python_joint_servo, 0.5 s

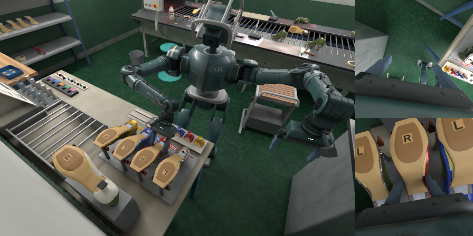R joints 97 28 -96 97 64 -82 83, 564 -103 935, 52 -10 -85, -19 -98 0, 59. L joints 133 38 -128 52 121 -103 7, 534 393 1127, 0 0 -100, 0 -100 0, 110. Torso joints 319. Base. Camera 970 127 1620, -65 -22 -72, -35 94 3
right.servo_j([1.695, 0.482, -1.671, 1.700, 1.125, -1.435, 1.453])
right.gripper.move(0.059)
left.servo_j([2.314, 0.668, -2.232, 0.910, 2.104, -1.803, 0.114])
left.gripper.move(0.110)
torso.move(0.319)
base.move(0.000, 0.000, 0.000)

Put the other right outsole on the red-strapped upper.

right.servo_j([1.738, 0.488, -1.664, 1.724, 1.167, -1.460, 1.458])
